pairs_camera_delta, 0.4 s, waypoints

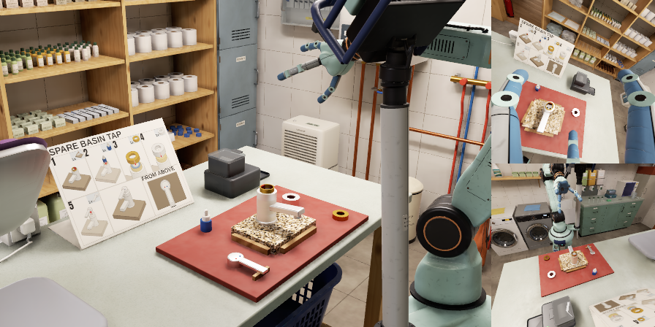R 148 -228 1352, -64 26 72, 70 -18 69, 142, tips 0 -82 147, 71 41 147, -71 41 147. Base. Camera 773, 1 -93 -37

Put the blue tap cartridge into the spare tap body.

position x=+0 y=+0 z=-1 | base forward=+9 left=+34 turn_left=+0.0
